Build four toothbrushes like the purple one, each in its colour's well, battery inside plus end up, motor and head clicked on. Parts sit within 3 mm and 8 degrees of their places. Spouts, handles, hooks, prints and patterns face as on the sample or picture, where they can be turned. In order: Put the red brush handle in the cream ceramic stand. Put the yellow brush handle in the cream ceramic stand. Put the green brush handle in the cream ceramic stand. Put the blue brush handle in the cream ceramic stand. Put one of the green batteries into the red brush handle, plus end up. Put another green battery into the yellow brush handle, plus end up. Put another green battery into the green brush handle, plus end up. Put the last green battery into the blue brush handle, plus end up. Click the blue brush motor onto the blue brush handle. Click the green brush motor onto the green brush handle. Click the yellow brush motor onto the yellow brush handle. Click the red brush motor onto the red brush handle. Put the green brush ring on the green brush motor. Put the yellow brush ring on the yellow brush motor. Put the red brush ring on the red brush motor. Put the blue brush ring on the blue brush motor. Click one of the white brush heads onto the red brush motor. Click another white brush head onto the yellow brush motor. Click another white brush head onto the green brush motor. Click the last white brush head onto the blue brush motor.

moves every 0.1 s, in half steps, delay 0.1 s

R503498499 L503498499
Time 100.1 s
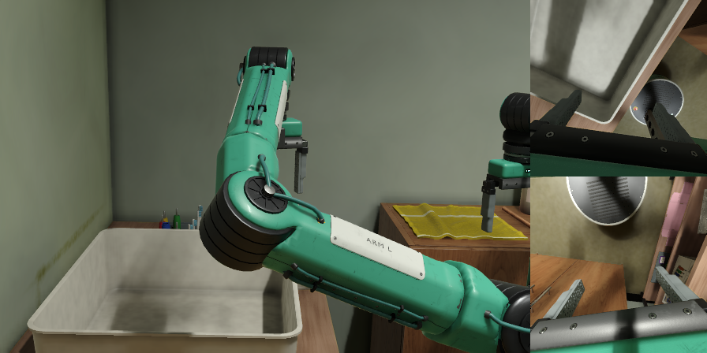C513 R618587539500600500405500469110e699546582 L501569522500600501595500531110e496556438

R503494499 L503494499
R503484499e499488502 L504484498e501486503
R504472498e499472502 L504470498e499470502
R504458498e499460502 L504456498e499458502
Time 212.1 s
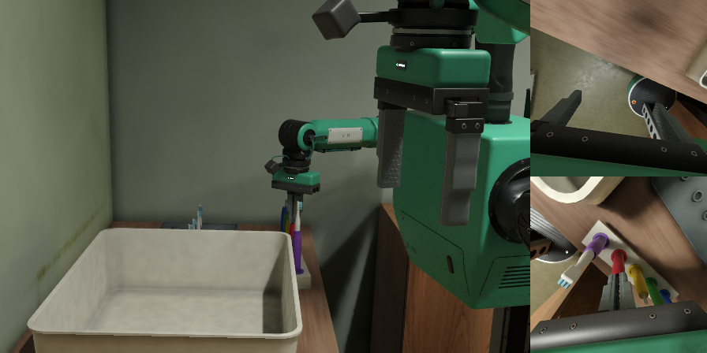C513 R518615626500600500415500553004e591566685 L533534385499600500476500597110e616521373

hold
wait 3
R502508501
R502516501500500500513
R502514501
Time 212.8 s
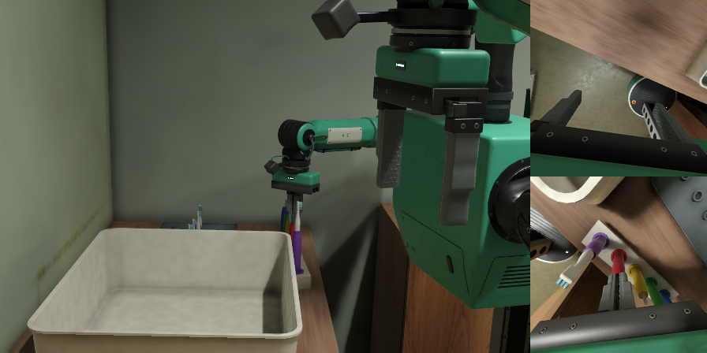C513 R518615627500600500415500553004e591566685 L533534385500600500476500597110e616521373

hold
hold
hold
hold
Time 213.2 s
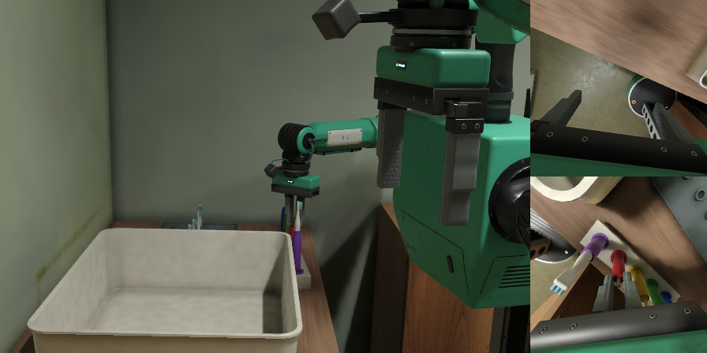C513 R518617627500600500415500553015e591565685 L533534385499600500476500597110e616521373

R502496501
R502474501
R502448501e493510500
R495422501500502500500e477510503
R482414503500508500503e454506502
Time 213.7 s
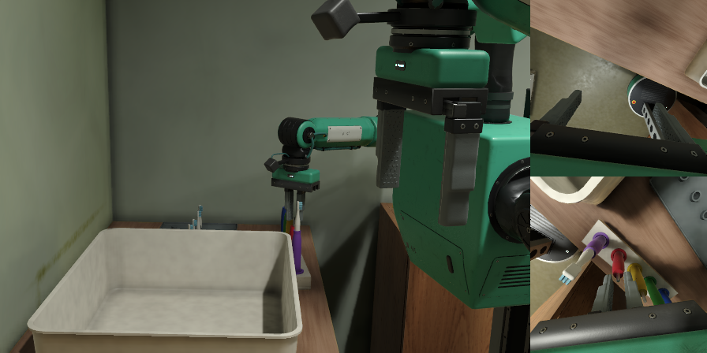C513 R518612627500600500415500553017e590566685 L533534385500600500476500597110e616521373

R450454505500522500500
R419504507500536500504
R403536509501542498500
R401544508500542500500
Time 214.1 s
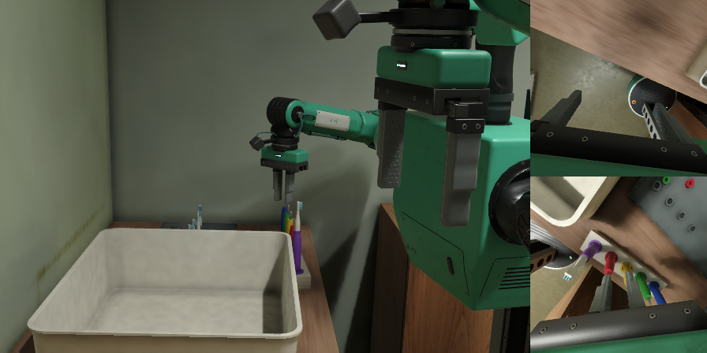C513 R508602628500600499424500565021e579565686 L533534385499600500476500597110e616521373

R403548509500542500500
R404548507502542501504
R407550502502540501500
R408554493501540503500
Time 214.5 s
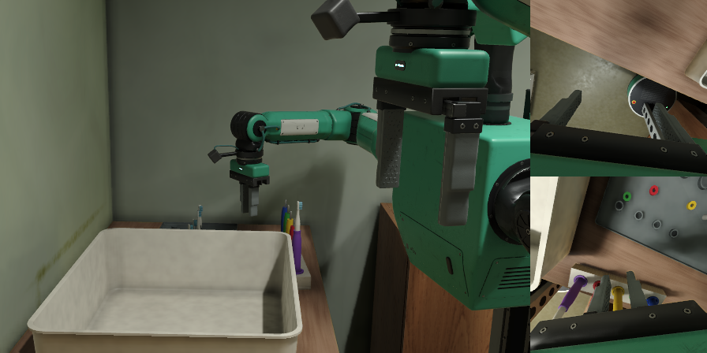C513 R488612630501600500447501585025e562561685 L533534385499600500476500597110e616521373

R413562485501540503500
R421566473501536503504
R428568465501534503500
R435568460502532501500e416502465
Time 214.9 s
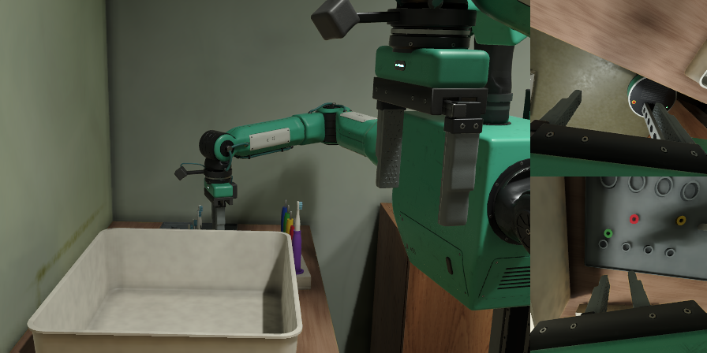C513 R471622628501600500469501595029e544561680 L533534385500600500476500597110e616521373

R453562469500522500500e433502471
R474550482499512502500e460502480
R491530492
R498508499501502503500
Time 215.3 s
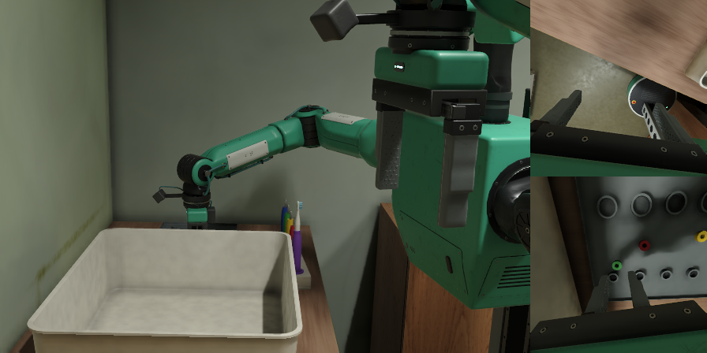C513 R459637621501600500488500599029e531562675 L533534385500600500476500597110e616521373

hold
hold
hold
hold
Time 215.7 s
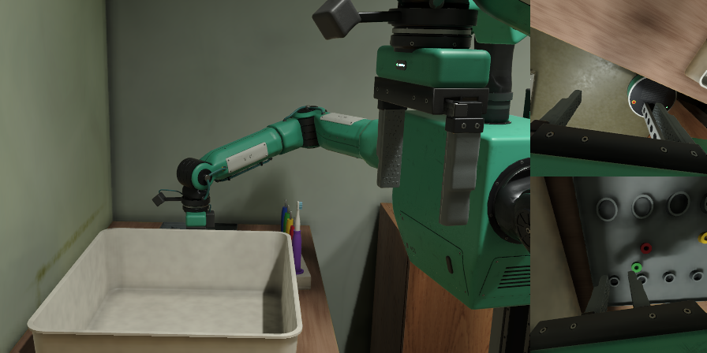C513 R458638620500600500489500599029e530562674 L533534385499600500476500597110e616521373

hold
R502498515
R502498532
R500498538
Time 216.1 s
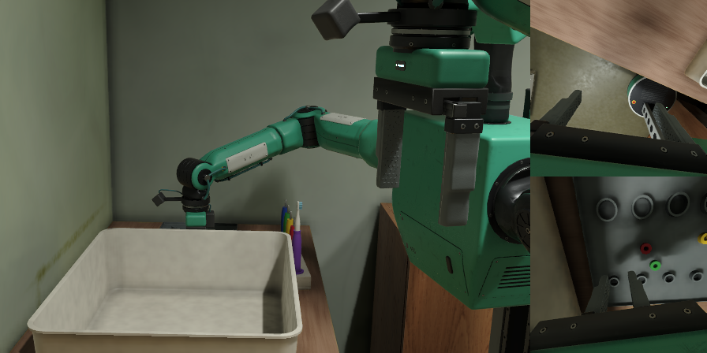C513 R458638620500600500489500599029e531562675 L533534385500600500476500597110e616521373

R501500533
R500500519
hold
hold
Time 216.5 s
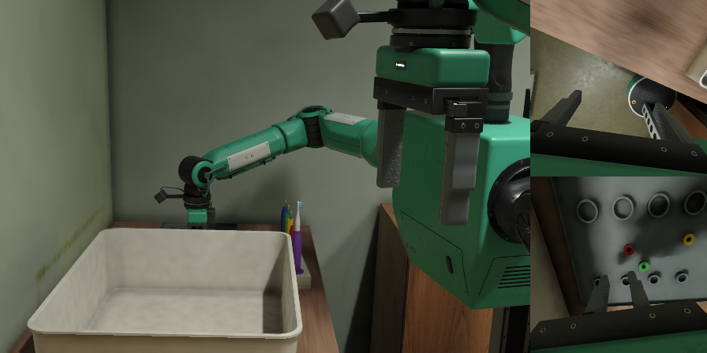C513 R458639628500600500489500599029e534562676 L533534385499600500476500597110e616521373

R503498499
hold
hold
R502498524
R500498547
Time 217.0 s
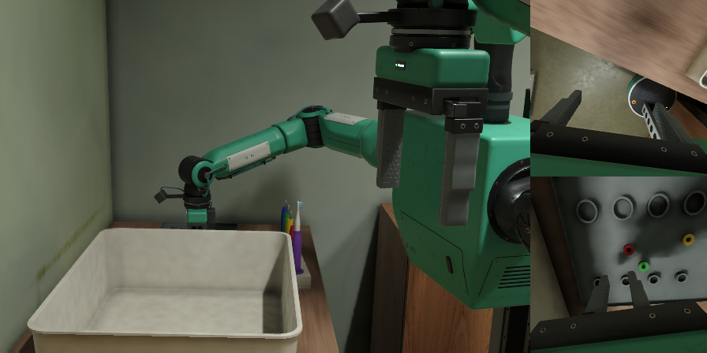C513 R458638628500600500489500599029e534562676 L533534385500600500476500597110e616521373

R499498556
R499498548
R501498529
R501498510
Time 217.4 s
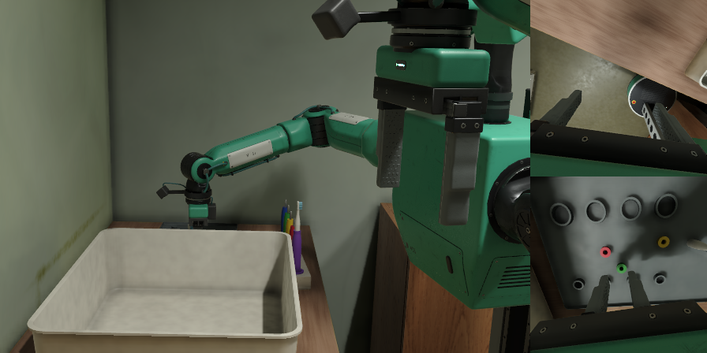C513 R458638639500600500489500599029e538562678 L533534385499600500476500597110e616521373

hold
hold
hold
hold
R502520501
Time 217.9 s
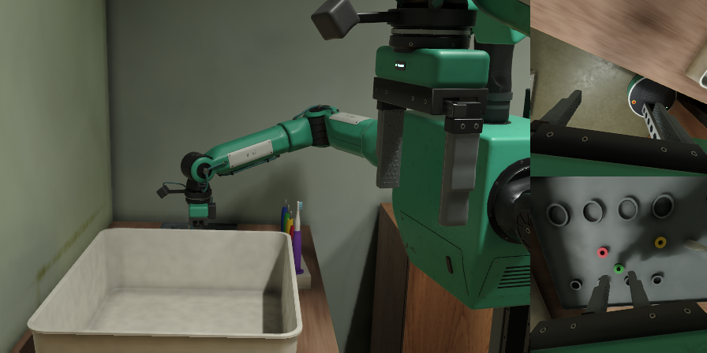C513 R458638639500600500489500599029e539562678 L533534385500600500476500597110e616521373

R502542501
R502550501
R502540501
R503522499
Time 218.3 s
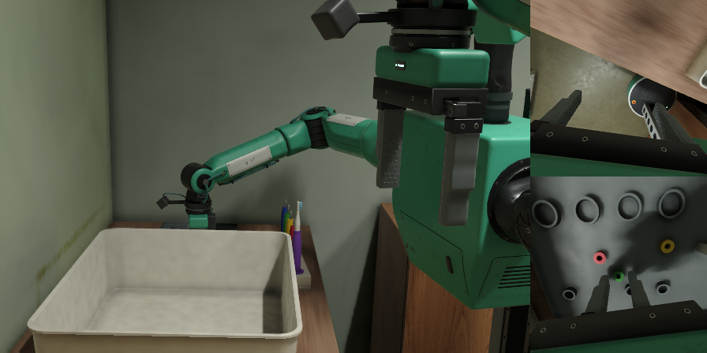C513 R458647639500600500489500599029e537563678 L533534385500600500476500597110e616521373

hold
hold
hold
R502498501500500500484
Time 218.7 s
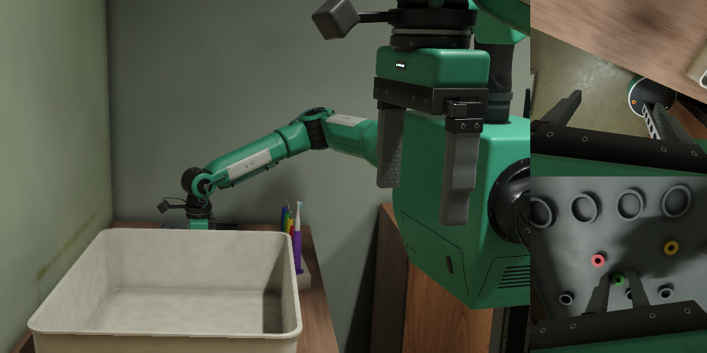C513 R458648639500600500489500599029e537563677 L533534385499600500476500597110e616521373

hold
hold
hold
R503490499500500500494
R501478498
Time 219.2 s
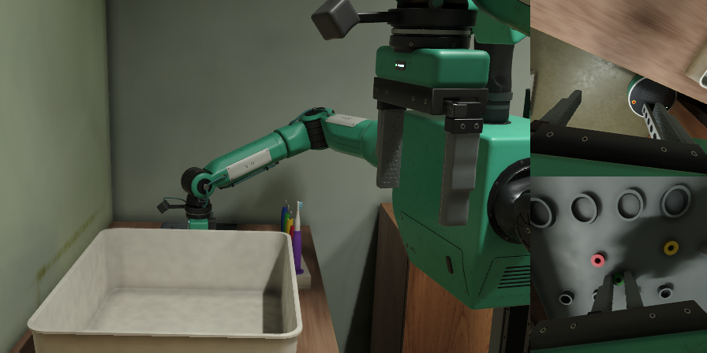C513 R458648639500600500489500599017e537563677 L533534385500600500476500597110e616521373

R510460504
R525446508
R550438514
R574438521
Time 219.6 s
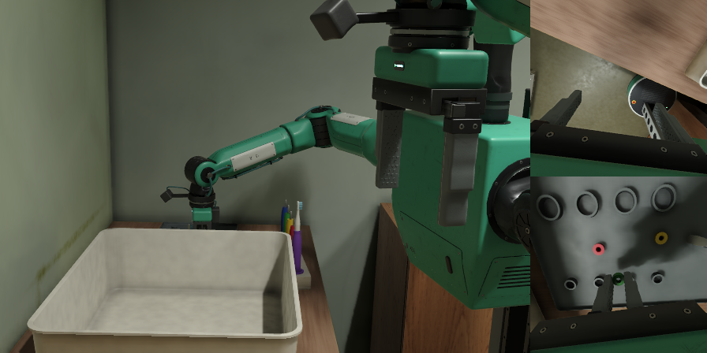C513 R461639640500600500489500599017e541562679 L533534385500600500476500597110e616521373

R589440526
R594440527e599500523
R595440525e600508517 Le497500501
R594440527
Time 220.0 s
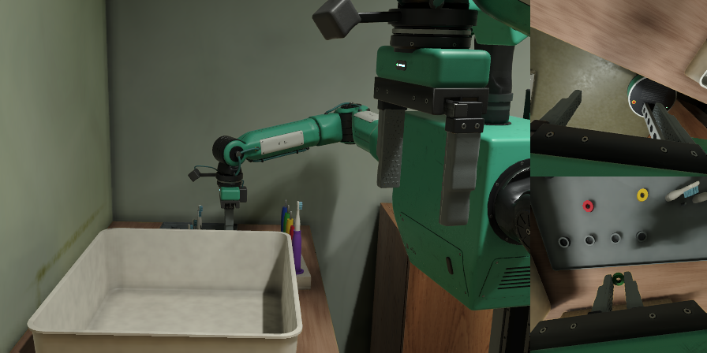C513 R477628644499600500489500599017e560560684 L533534385499600500476500597110e616521373

R592440526
R594442527
R594440527e599512495
R594440527e598516489
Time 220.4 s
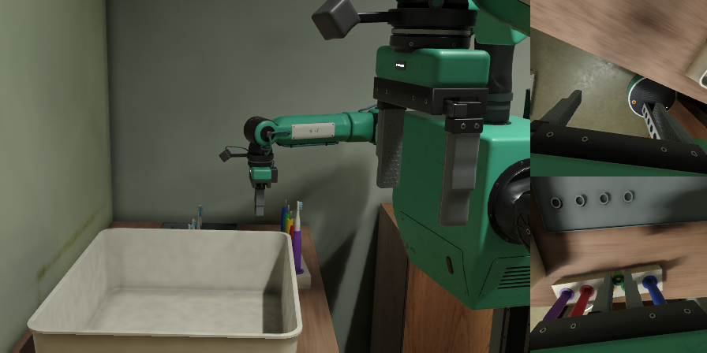C513 R499615650499600500489500599017e582562686 L533534385500600500476500597110e616521373

R583446525e586514487
R566458519
R542474512
R520488505
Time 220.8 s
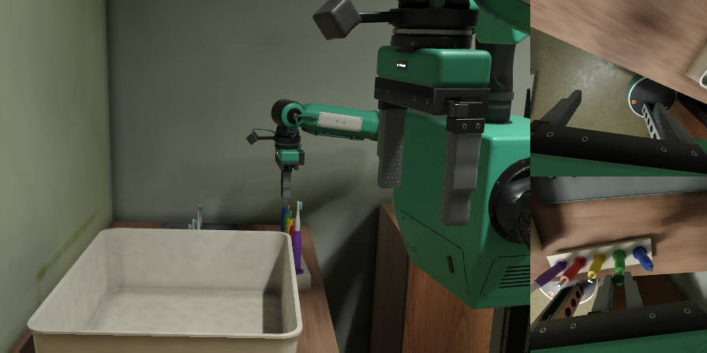C513 R515605654499600500489500599017e600565683 L533534385499600500476500597110e616521373

hold
hold
hold
R503518502
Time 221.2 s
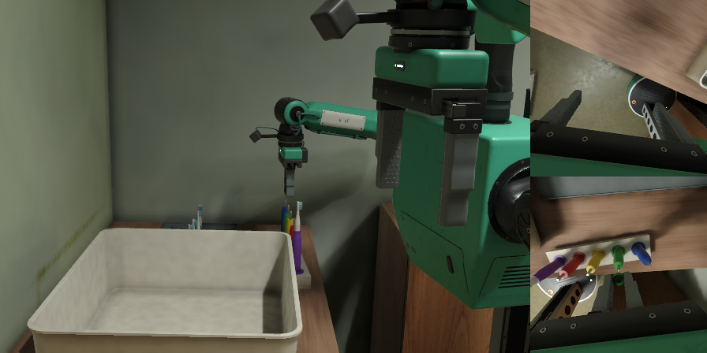C513 R516604655500600500489500599017e603565682 L533534385500600500476500597110e615521373

R503536502
R503540502
R502534501e501506498
R503534499
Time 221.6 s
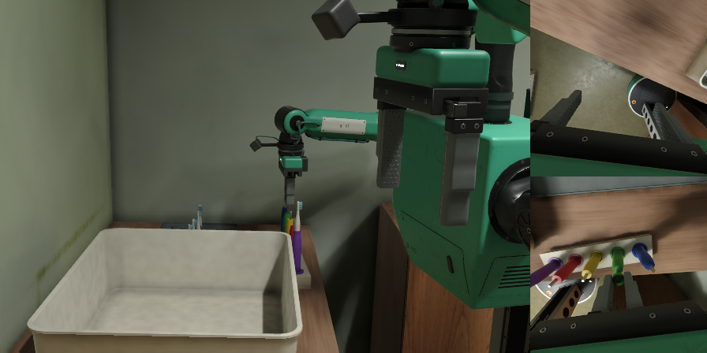C513 R516611655500600500489500599017e604564682 L533534385499600500476500597110e616521373

R503534499
R502522501
R502508501
hold
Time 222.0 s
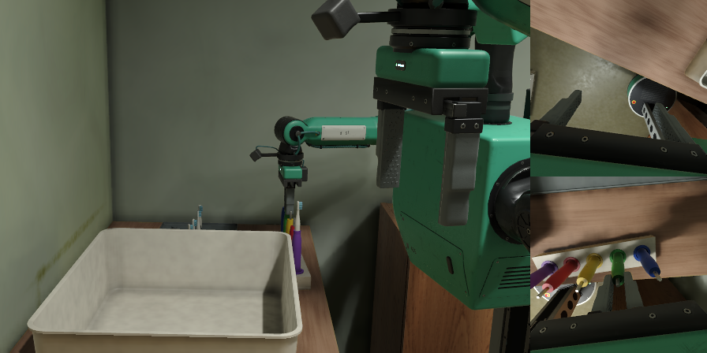C513 R516617655500600500489500599017e605564682 L533534385500600500476500597110e615521373

hold
R502498501500500500512
hold
hold
hold
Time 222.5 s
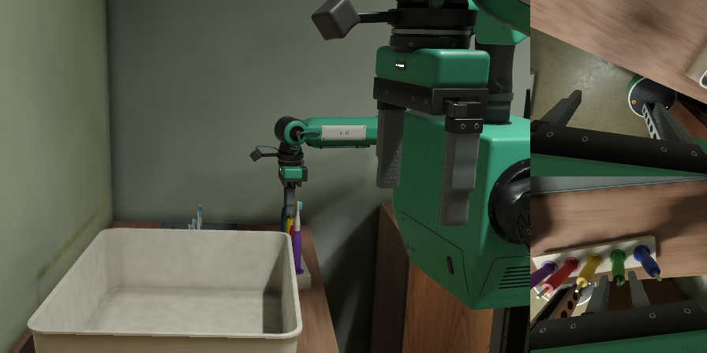C513 R516617655500600500489500599029e605564682 L533534385500600500476500597110e615521373

R488500500
R465502500
R436512501e430498516
R413524501e408500516
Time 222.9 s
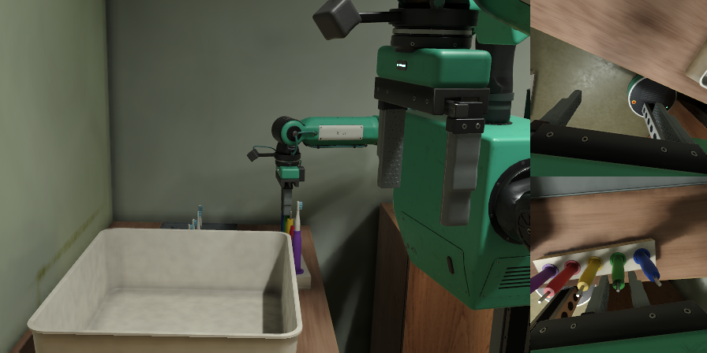C513 R513617655500600500489500599029e601564683 L533534385499600500476500597110e615521373

R398532501e396496514
R394534501e388492507
R394536501e390492501
R393534503e391492494
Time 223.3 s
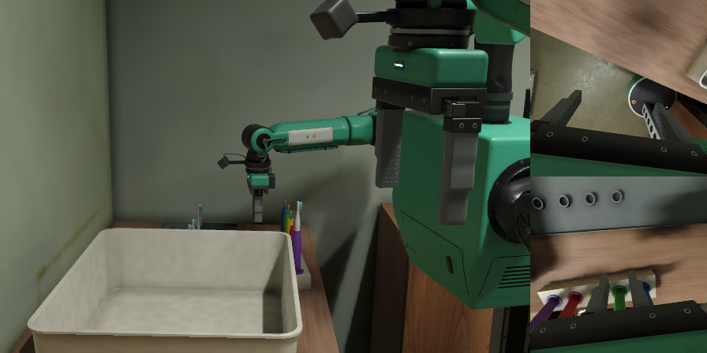C513 R492623656501600500489500599029e580563686 L533534385500600500476500597110e615521373

R393534503e392492488
R393534503
R394536501
R394534501
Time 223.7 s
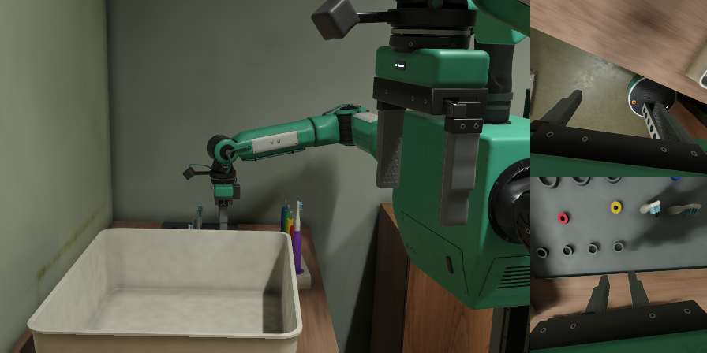C513 R472630656501600500489500599029e557561684 L533534385499600500476500597110e616521373

R406530501
R425524501
R452514501
R480504502
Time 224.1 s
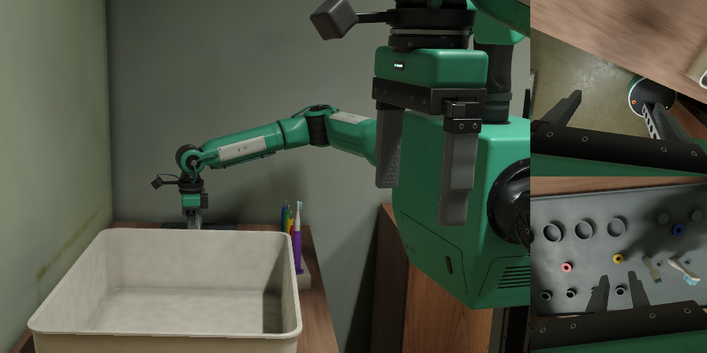C513 R451637657501600500489500599029e537561678 L533534385500600500476500597110e616521373

hold
hold
hold
R503520499
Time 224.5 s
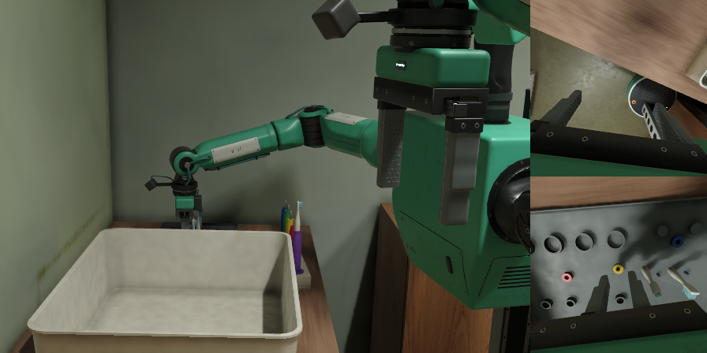C513 R447638657500600500489500599029e535562677 L533534385499600500476500597110e616521373

R503542499
R503548499
R503540499
R503522499
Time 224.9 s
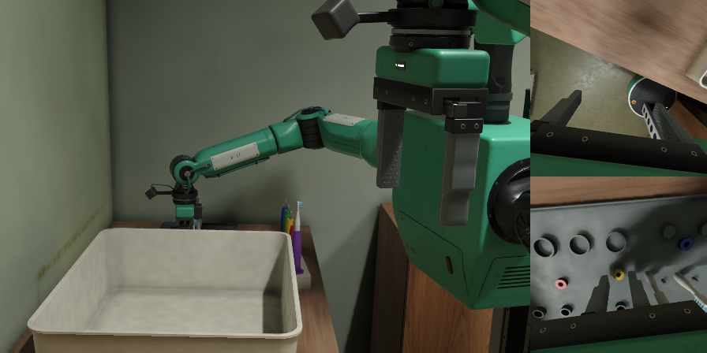C513 R447645657500600500489500599029e534563676 L533534385500600500476500597110e616521373

hold
hold
R503500499500500500484
hold
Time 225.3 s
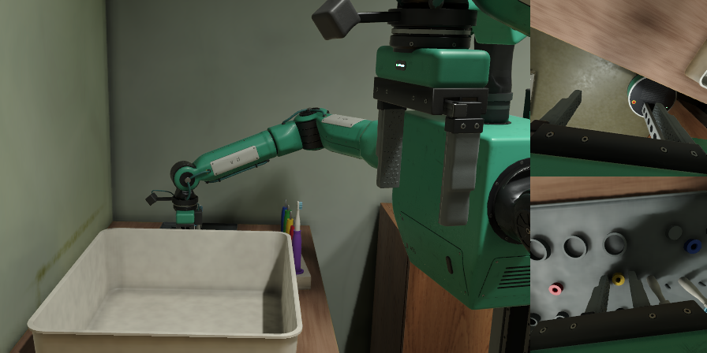C513 R447648657500600500489500599029e533563676 L533534385499600500476500597110e616521373

R502500501
hold
R502496501
R502486501500500500494
R504470500
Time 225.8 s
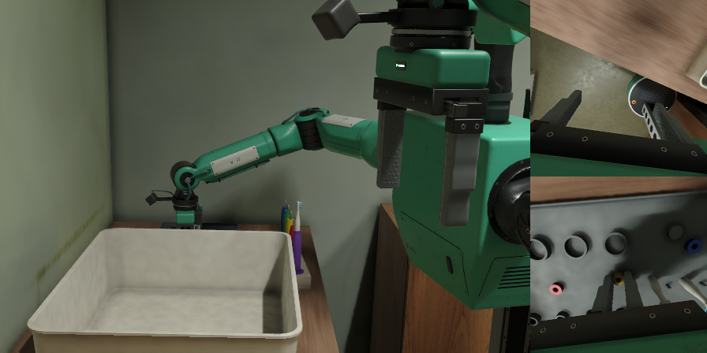C513 R447648657500600500489500599017e533563676 L533534385500600500476500597110e616521373

R518454497
R536444491
R564442487
R586446482
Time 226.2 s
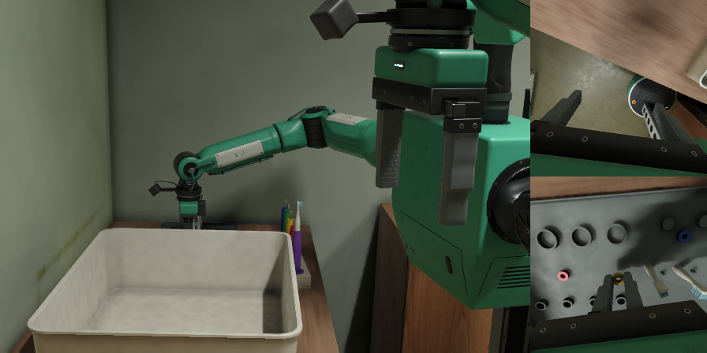C513 R451640656500600500489500599017e538562678 L533534385500600500476500597110e616521373

R599448481
R600446479
R600448479e585508519 Le497498501
R599448481
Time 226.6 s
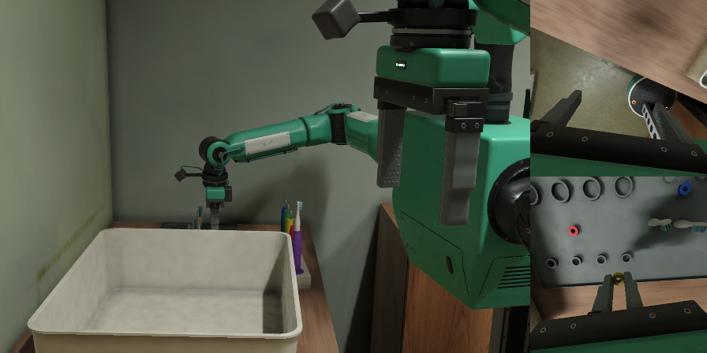C513 R467631652499600500489500599017e556561684 L533534385500600500476500597110e616521373

R597448479
R600448479
R600450479e581512502
R600448479e583518499
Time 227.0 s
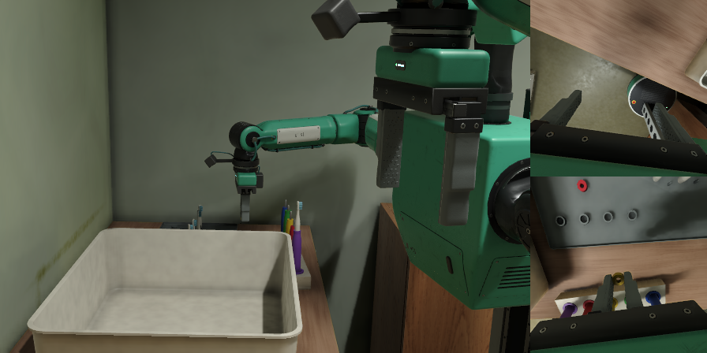C513 R490619647499600500489500599017e574563686 L533534385500600500476500597110e616521373

R597448479
R594450480
R580462483
R558470489
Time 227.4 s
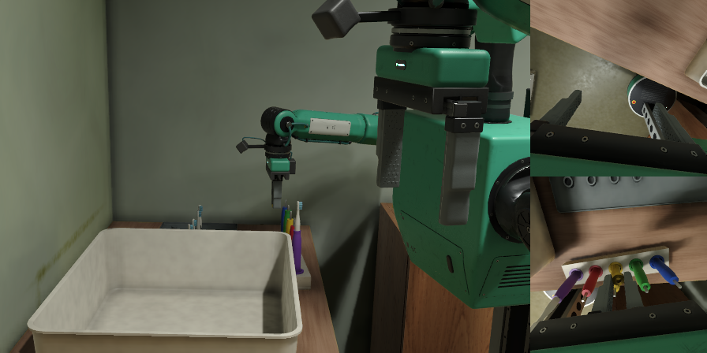C513 R507609643499600500489500599017e592566684 L533533385500600500476500597110e616521373

R532484494
hold
hold
hold
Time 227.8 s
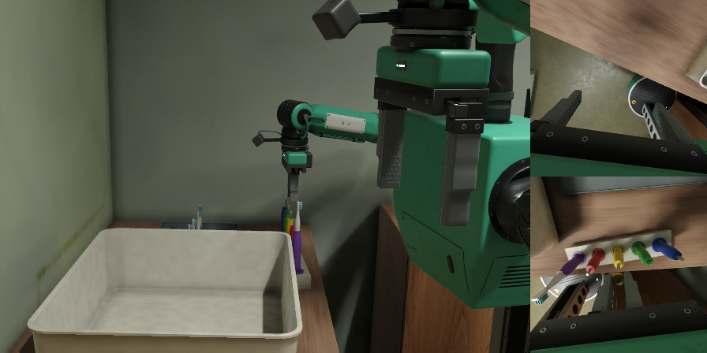C513 R517604641500600500489500599017e598567683 L533534385500600500476500597110e615521373

R502516501
R499534502
R499538502
R502534501
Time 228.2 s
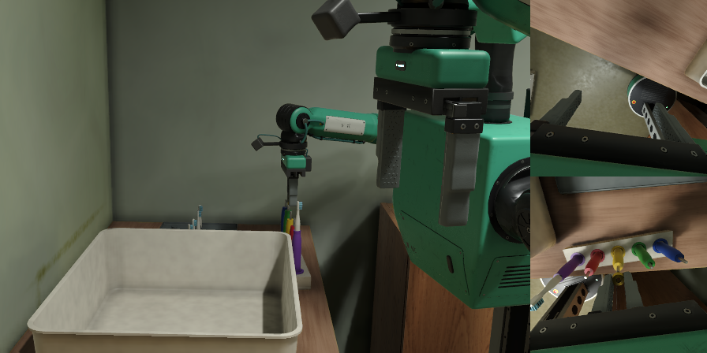C513 R517608641500600500489500599017e598566683 L533534385499600500476500597110e616521373

R503534499
R502534501
R502524501
hold
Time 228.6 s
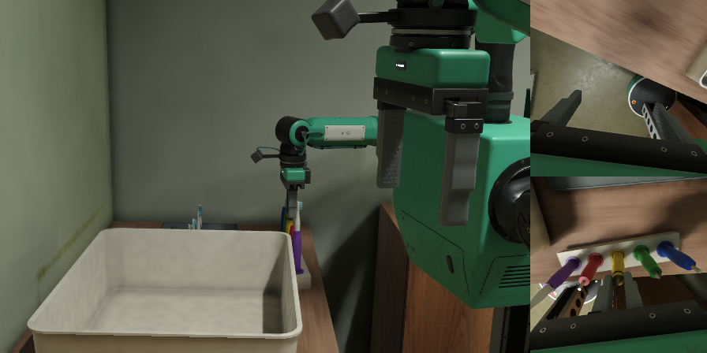C513 R517616641500600500489500599017e599565683 L533534385500600500476500597110e616521373

hold
hold
R502498501500500500512
hold
hold
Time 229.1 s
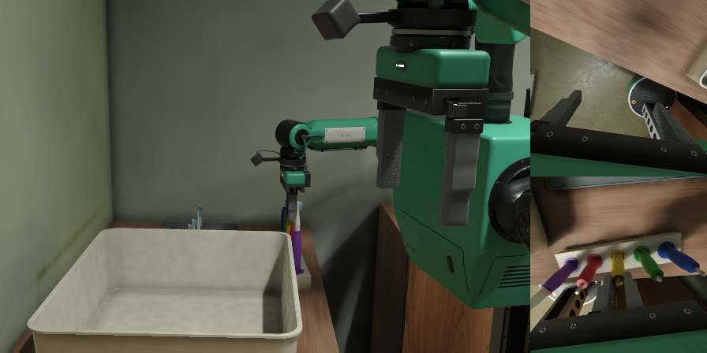C513 R517617641500600500489500599023e599564683 L533534385500600500476500597110e616521373

hold
R498500499
R479502496500496500500
R455504493500492500500
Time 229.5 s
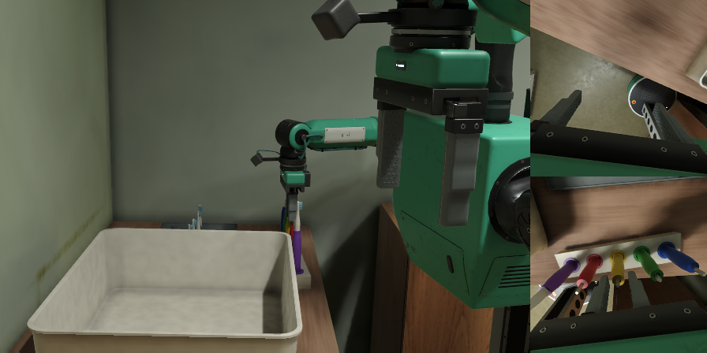C513 R517617641500600500489500599029e599564683 L533534385500600500476500597110e616521373

R425516489500486500500e410498513
R405528487499482502500
R396536486499482502500
R398534487500482500500
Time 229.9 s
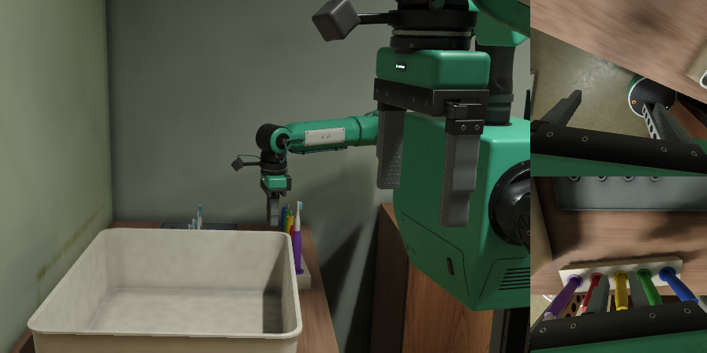C513 R502620639500600500480500598029e582564686 L533534385500600500477500597110e615521373

R398534487502480501500
R398536487501480503500
R396536486501482503500
R396536486499482502500
